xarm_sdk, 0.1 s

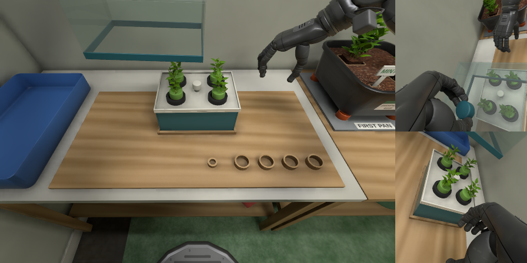R 584 -221 966, 0 0 -100, 39 92 0, 58, tips 15 10 125, 21 83 126, 4 83 126, -13 84 122, -27 86 109. L 585 100 1187, -4 3 -100, -71 70 5, 25, tips 15 -26 124, 24 -66 125, 6 -66 125, -10 -42 56, -22 -42 51. Base. Head 0 41. Camera 170 -1 1245, 61 0 -79, 0 -100 0
right.set_servo_cartesian([584.3, -221.4, 966.0, -179.8, -0.1, 157.2])
right.set_gripper_position(512)
right.move_thumb(15.0, 10.4, 124.5)
right.move_index(21.1, 83.3, 125.7)
right.move_middle(3.8, 83.0, 125.8)
right.move_ring(-12.7, 83.8, 121.9)
right.move_little(-27.5, 86.1, 109.0)
left.set_servo_cartesian([585.0, 100.4, 1186.5, 177.4, -0.2, -134.9])
left.set_gripper_position(220)
left.move_thumb(14.7, -26.2, 124.3)
left.move_index(23.5, -66.1, 125.1)
left.move_middle(6.0, -66.0, 124.8)
left.move_ring(-10.0, -42.5, 56.1)
left.move_little(-21.8, -41.6, 51.4)
base.move(0.0, 0.0, 0.0)
head.move(-0.1, 41.4)

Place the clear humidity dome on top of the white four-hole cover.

right.set_servo_cartesian([583.6, -222.1, 964.9, -179.7, -0.1, 157.2])
right.set_gripper_position(509)
right.move_thumb(15.0, 10.3, 124.5)
right.move_index(21.1, 83.5, 125.7)
right.move_ring(-12.6, 84.0, 121.9)
right.move_little(-28.0, 85.4, 109.2)
left.set_servo_cartesian([596.7, 49.2, 1189.0, 177.0, -0.6, -134.3])
left.set_gripper_position(91)
left.move_thumb(15.9, -37.1, 121.5)
left.move_index(23.0, -60.8, 124.3)
left.move_middle(5.6, -61.4, 123.1)
left.move_ring(-10.2, -42.7, 55.8)
left.move_little(-21.2, -41.1, 51.8)
base.move(0.0, 0.1, 0.0)
